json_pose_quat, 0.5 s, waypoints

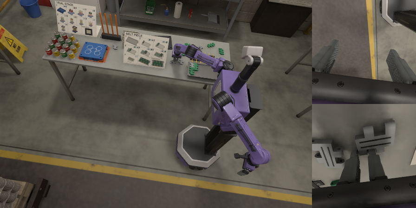R 430 -624 18, 0 -22 -98, 100 1 0, 20. L -7 472 355, 0 0 -100, -29 -96 0, 94. Base. Camera 552 822 1525, 1 -51 -86, -99 -13 7
{"right": {"position": [0.430, -0.624, 0.018], "rotation": [0.078, 0.699, 0.707, -0.078], "gripper": 0.020}, "left": {"position": [-0.007, 0.472, 0.355], "rotation": [0.000, -0.989, 0.149, 0.000], "gripper": 0.094}, "base": [0.000, 0.000, 0.000]}

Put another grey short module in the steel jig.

{"right": {"gripper": 0.000}, "left": {"position": [-0.007, 0.473, 0.355]}}
